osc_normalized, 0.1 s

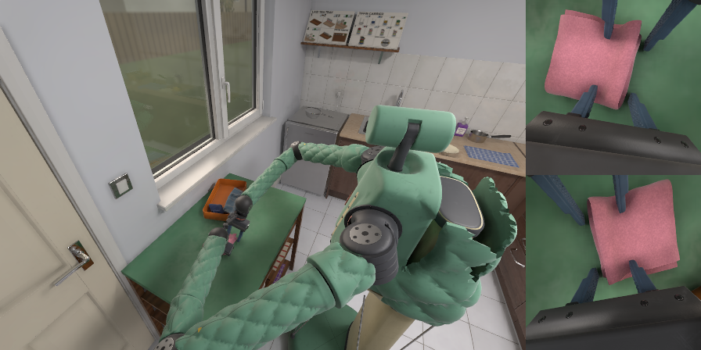R 656 31 820, 15 32 -93, 99 1 16, 55. L 655 131 821, 18 -32 -93, -98 -5 -17, 56. Base. Camera 178 721 1824, 34 -74 -58, -90 -43 2

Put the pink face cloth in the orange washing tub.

[0.004, 0.000, -0.001, 0.000, -0.004, 0.001, 0.16, 0.007, 0.001, 0.001, -0.004, 0.000, 0.000, 0.14, 0.000, 0.000, 0.000]
